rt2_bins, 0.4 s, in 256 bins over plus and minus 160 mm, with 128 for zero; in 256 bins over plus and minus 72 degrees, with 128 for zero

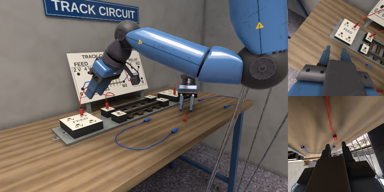R 370 -88 54, -32 59 -75, -88 -48 0, 38. L 434 344 209, 61 22 -76, 34 -94 0, 38. Base. Camera -102 607 342, 72 -65 -26, -68 -74 -4

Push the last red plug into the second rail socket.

0 123 137 103 128 129 128 152 128 128 128 128 128 128 152 128 128 128
